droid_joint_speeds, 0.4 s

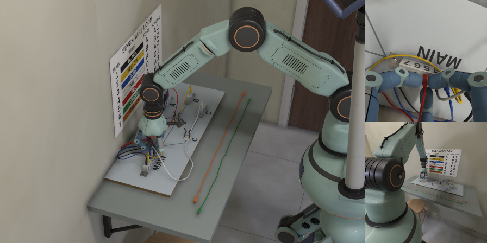R joints -15 45 83 -3 46 -62, 544 149 51, -1 0 -100, 19 98 0, 10, tips 0 -14 133, 10 6 131, -11 7 131. Torso joints 274. Base. Camera -15 1445 1254, 26 -75 -61, -94 -35 2

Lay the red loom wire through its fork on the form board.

[0.00, -0.01, 0.00, 0.00, 0.00, 0.00, 0.84, 0.000, 0.000, -0.004, 0.000, 0.001, 0.000, -0.001, -0.001, 0.000, 0.000, 0.000, 0.000, 0.000]
